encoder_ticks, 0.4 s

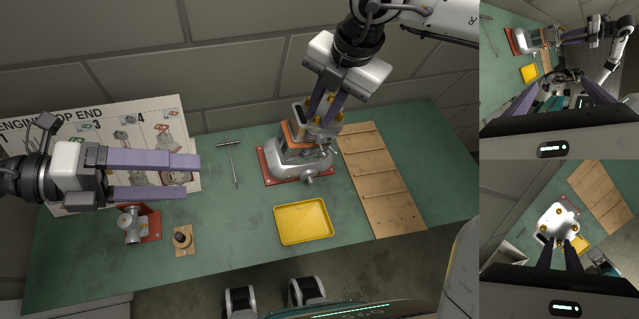R joints 127 16 -117 78 -51 85 102, 493 -82 277, -1 0 -100, -77 -64 0, 26. L joints 106 87 -97 112 -21 70 -162, 360 201 335, 0 -94 -34, 1 -34 94, 110. Torso joints 328. Base. Camera 204 136 708, 44 -7 -90, -14 -99 1
3498,2226,715,2934,1464,3016,3206,26,3250,3043,950,3323,1813,2845,203,110,328,0,0,2048

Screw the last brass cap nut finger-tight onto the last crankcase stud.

3447,2248,797,2935,1396,3059,2681,26,3250,3042,950,3323,1813,2845,203,110,328,0,0,2048
